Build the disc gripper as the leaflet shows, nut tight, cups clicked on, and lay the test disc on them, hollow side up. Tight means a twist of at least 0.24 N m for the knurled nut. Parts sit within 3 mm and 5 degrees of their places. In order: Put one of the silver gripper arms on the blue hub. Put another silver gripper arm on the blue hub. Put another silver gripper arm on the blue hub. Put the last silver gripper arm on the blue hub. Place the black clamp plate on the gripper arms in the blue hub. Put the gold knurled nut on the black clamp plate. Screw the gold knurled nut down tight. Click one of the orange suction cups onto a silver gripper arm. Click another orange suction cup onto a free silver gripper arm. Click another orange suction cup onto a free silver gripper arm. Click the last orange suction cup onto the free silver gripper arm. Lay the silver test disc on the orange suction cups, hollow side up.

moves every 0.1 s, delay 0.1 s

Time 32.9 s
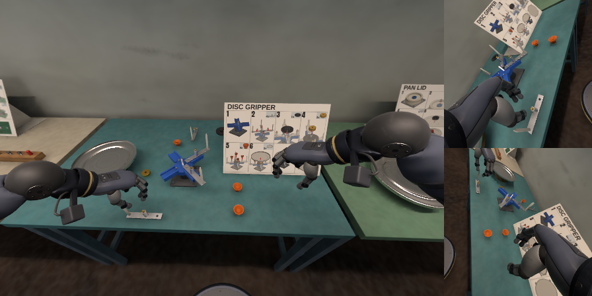C542 R549584317500600501427499568046t515516624i524577626m506577625r490540566l478539559e632572271 L437606315500600500432500427024t515472624i524434625m506434625r490460566l479461560e364559242 E497542

hold
L501506500
L501513500
L500521499
L500527500
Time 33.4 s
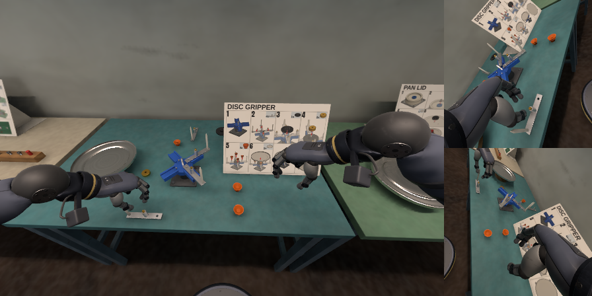C542 R549584317500600500427499568046t515516624i524577626m506577625r490540566l478539559e632572271 L437612315500600500432500427024t515472624i524434625m506434625r490460566l479461560e364561242 E497542

L500531500
L500530500
L500524500
L500516499
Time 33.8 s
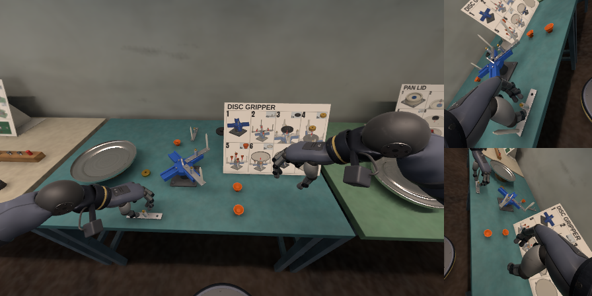C542 R549584317500600500427499568046t515516624i524577626m506577625r490540566l478539559e632572271 L437624315500600500432499427024t515472624i524434625m506434625r490460566l479461560e365565242 E497542

L500509499
L500504500
hold
hold
